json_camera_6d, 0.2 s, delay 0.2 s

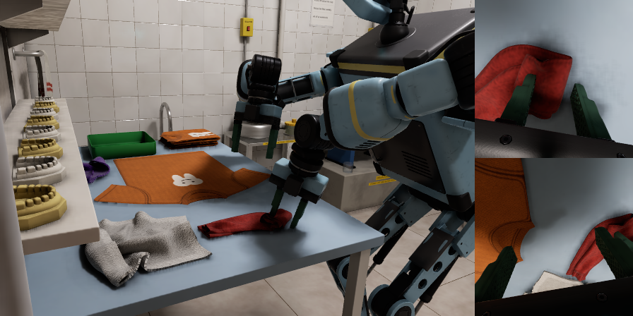R 38 -19 922, -16 99 7, 86 17 -48, 90. L 104 132 800, -27 88 39, 85 41 -33, 41. Base. Camera 1129, 3 -96 -28
{"right": {"position": [0.038, -0.019, 0.922], "rotation": [0.481, 0.012, 0.876, 0.862, 0.172, -0.476], "gripper": 0.090}, "left": {"position": [0.104, 0.132, 0.800], "rotation": [0.452, -0.240, 0.859, 0.851, 0.406, -0.334], "gripper": 0.041}, "base": [0.000, 0.000, 0.000]}

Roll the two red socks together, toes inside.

{"right": {"position": [0.037, -0.019, 0.922], "rotation": [0.481, 0.012, 0.876, 0.862, 0.172, -0.476], "gripper": 0.090}, "left": {"position": [0.099, 0.132, 0.803], "rotation": [0.453, -0.238, 0.859, 0.838, 0.443, -0.319], "gripper": 0.030}, "base": [0.000, 0.000, 0.000]}
